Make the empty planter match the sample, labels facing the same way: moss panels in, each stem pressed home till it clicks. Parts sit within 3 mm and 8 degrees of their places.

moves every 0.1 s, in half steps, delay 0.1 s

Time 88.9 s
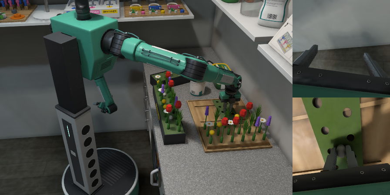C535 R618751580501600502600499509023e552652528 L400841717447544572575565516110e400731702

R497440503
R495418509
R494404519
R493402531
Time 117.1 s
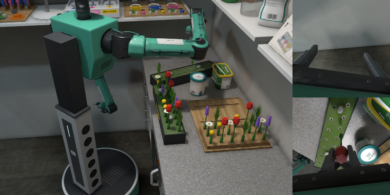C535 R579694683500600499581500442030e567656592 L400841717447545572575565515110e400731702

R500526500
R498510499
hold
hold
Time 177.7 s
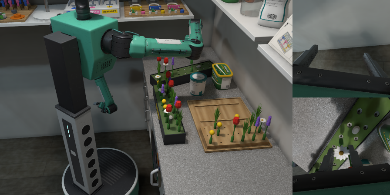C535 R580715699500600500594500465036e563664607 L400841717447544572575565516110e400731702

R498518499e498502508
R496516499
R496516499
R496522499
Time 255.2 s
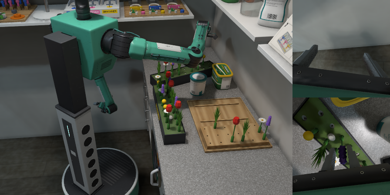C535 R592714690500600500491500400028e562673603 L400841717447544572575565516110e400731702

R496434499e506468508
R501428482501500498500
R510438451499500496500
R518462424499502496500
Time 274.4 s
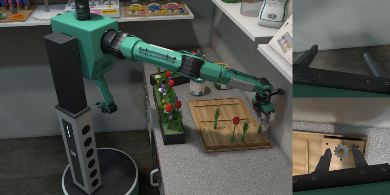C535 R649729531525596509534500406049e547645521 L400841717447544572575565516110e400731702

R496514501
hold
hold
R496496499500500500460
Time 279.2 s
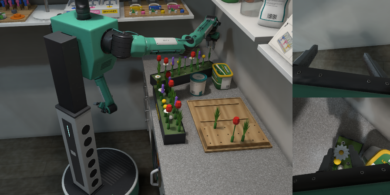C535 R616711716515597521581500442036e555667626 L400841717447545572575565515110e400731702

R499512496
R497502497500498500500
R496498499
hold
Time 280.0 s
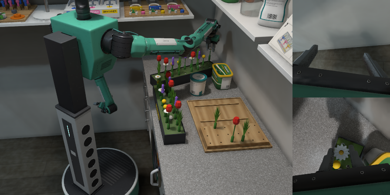C535 R617715716515596522582500442036e554668628 L400841717447544572575565516110e400731702

R498518501
R498514499
R497512497
R497520497
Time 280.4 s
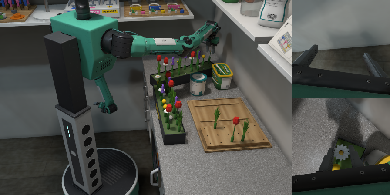C535 R617718717515596522582500442036e553669630 L400841717447544572575565516110e400731702

R499524498
R499526498
hold
hold
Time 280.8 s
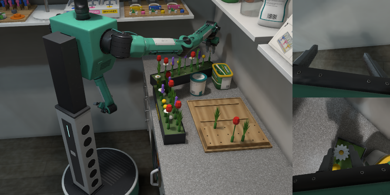C535 R617718717516596523582500442036e552669630 L400841717447544572575564516110e400731702

hold
R499514496
R499502498
R499484498
R496468499
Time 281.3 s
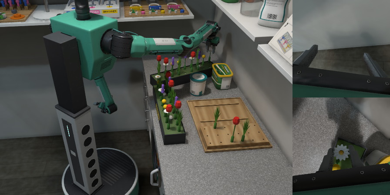C535 R617718717515596522582500442036e552669630 L400841717447545572575565515110e400731702

R494462498
R494470498
R496482499
hold
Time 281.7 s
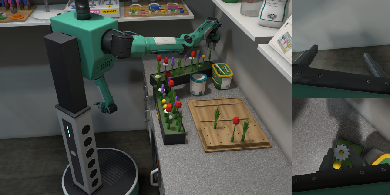C535 R617713717515596522582500442036e553667630 L400840717447544572575565516110e400731702

hold
hold
hold
hold
R495498494
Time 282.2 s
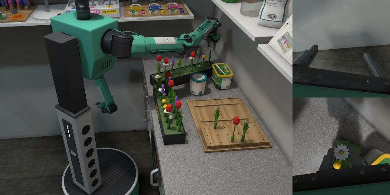C535 R617712717515596522582500442036e553666630 L400841717447544572575565516110e400731702

R495498494
hold
hold
R495508496
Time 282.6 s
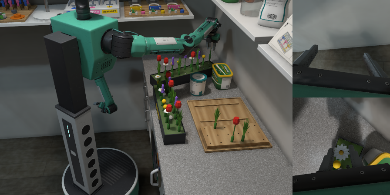C535 R617712717515596522582500442036e554667629 L400841717447544572575565516110e400731702

R493518494
R494522492
R495518494
R495516496e496500505
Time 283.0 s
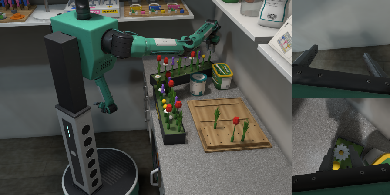C535 R617716716515596522582500442036e554669628 L400841717447544572575565515110e400731702

R494512500
R496510499
R496510499
R496506499
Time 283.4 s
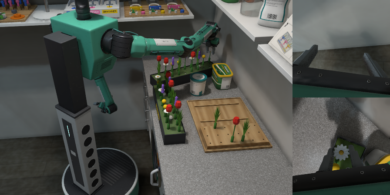C535 R617720716515596522582500442036e554670628 L400841717447544572575565516110e400731702

hold
hold
hold
R497506497
R497518497
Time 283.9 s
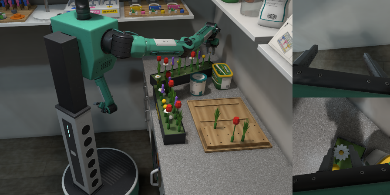C535 R617721716515596522582500442036e553670628 L400841717447544572575565516110e400731702

R496524499
R497522497
R497524497
hold
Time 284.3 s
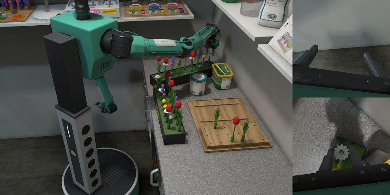C535 R617723716516596522582500442036e553671629 L400840717447544572575564516110e400731702

hold
R499514498
R499506498
R499498498
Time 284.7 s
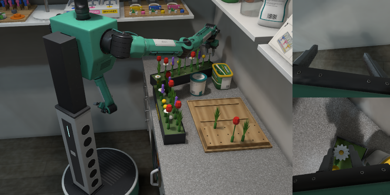C535 R617723716516596522582500442036e553671629 L400841717447545572575565515110e400731702

R499494498
R499492498
hold
hold
R498492499501500498510
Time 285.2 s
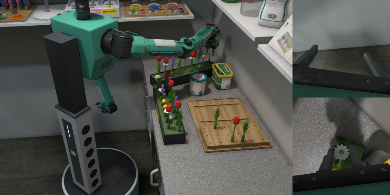C535 R617723716515596522582500442036e553671628 L400841717447544572575565515110e400731702

hold
hold
hold
R494490498
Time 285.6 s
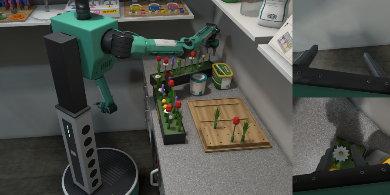C535 R617722716516596522582500442046e553671628 L400841717447544572575565516110e400731702

R494476498
R495460490
R493446475499502502500
R492450448
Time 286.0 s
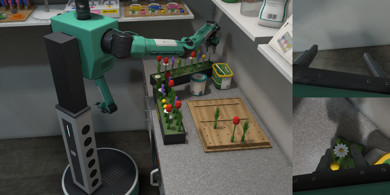C535 R616716715516596522582500442046e554670626 L400841717447544572575565515110e400731702

R487468415e536512406
R485486394498502501500
R482490389
R481492392
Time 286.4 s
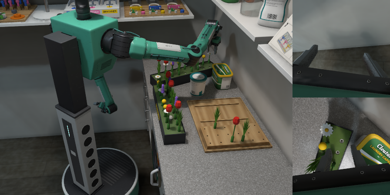C535 R614711699516597521581500441046e561672606 L400841717447544572575565516110e400731702

R481492392497502503500
R483490393
R484490391
R482490391497502503500e497482395
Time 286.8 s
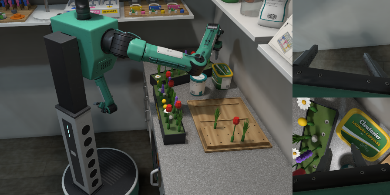C535 R611709672515597519580500440046e564674582 L400841717447544572575565516110e400731702

R482490391
R483490393
R484492391
R482492391497502503500
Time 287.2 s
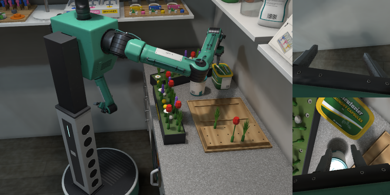C535 R607707648514597518580500439046e562669557 L400841717447544572575565516110e400731702

R482490391
R482490391497502503500
R483488393
R483488393498502501503
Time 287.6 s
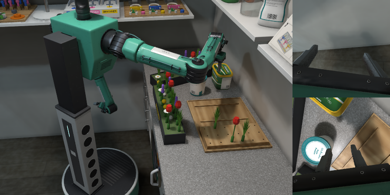C535 R604706624513598516579500438046e556658535 L400841717447544572575565516110e400731702

R481490392
R481490394
R481488392497502503500e442416441
R483488393
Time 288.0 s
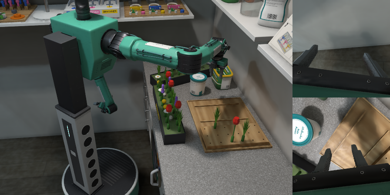C535 R601705603512598515578500438049e544637518 L400841717447544572575565516110e400731702

R483490393
R481490392498502501500
R481488394
R483488393498500501500
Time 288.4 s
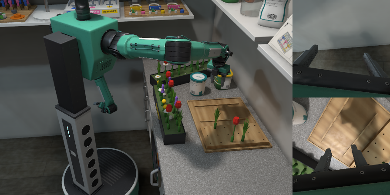C535 R597703577511599513577500436049e531620508 L400841717447544572575565516110e400731702

R483490393497502503500
R482492391
R481496392498502501500
R485510410
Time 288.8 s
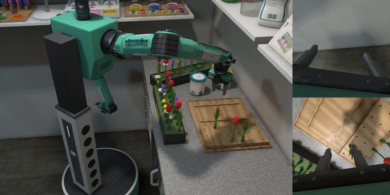C535 R594702556510599512576500436049e517611502 L400841717447544572575565516110e400731702

R489534438
R494542465
R496532486498500501500
R497516497
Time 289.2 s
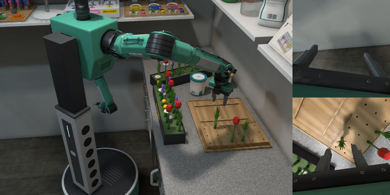C535 R592709541509599511576500435049e512611500 L400841717447544572575565516110e400731702

R494504498
R494498498
hold
hold
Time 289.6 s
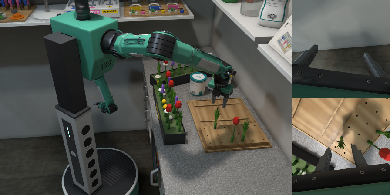C535 R592710541509599511576500435049e513611500 L400841717447544572575565516110e400731702

hold
R498498501
R499498502
R499498502
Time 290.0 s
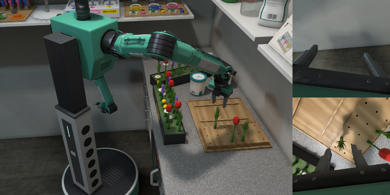C535 R592711541509599510576500435049e513611500 L400841717447544572575565516110e400731702

hold
hold
R494512500
R490528499
R492540500
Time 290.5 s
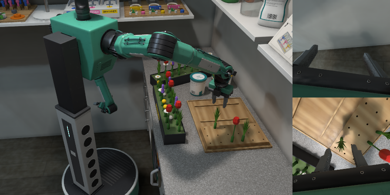C535 R592712541509599510576500435049e514611500 L400841717447544572575565516110e400731702

R496544501
R498546499
R498544499
R498532499
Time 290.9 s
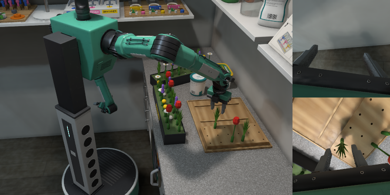C535 R591722541509599511576500435049e518615501 L400841717447544572575565516110e400731702

R496520499
R496508501
hold
hold
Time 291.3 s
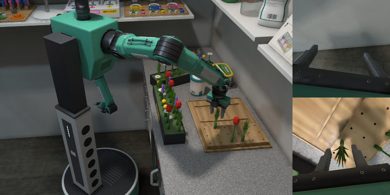C535 R591728541509599510576500435049e520617502 L400841717447544572575565516110e400731702

R498498499500500500460
R498498499500500500460
R498498499500500500460
R496498499500500500490
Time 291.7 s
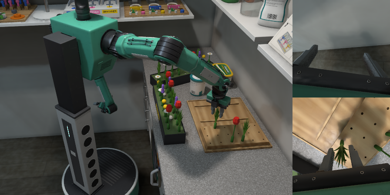C535 R591728541509599510576500435036e521617502 L400841717447544572575565516110e400731702

R496494499501500498490
R496484499501500498490
R498470501500500500500
R499448510e484494491
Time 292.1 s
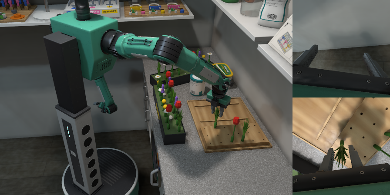C535 R591726541509599511576500435036e520616502 L400841717447544572575565516110e400731702

R500434523e483490493
R503442553
R507456583500498500500
R511466599
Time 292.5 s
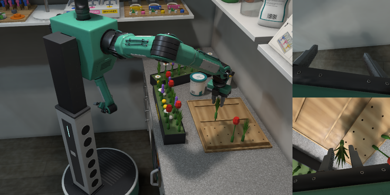C535 R592714550509599511576500435036e517614501 L400841717447544572575565516110e400731702

R512468603502498501500
R511468599
R508468600
R506468600500498500500
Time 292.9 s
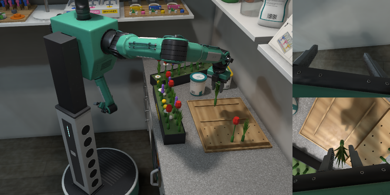C535 R596707572509599511577500436036e526618506 L400841717447544572575565516110e400731702

R508468600
R510468601501498498500
R511468599
R509468598500498500500
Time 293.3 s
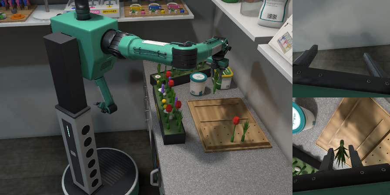C535 R598701592509599511578500437036e538629513 L400841717447544572575565516110e400731702

R508468600
R510470601
R510472603501498498500
R510476601e550576602
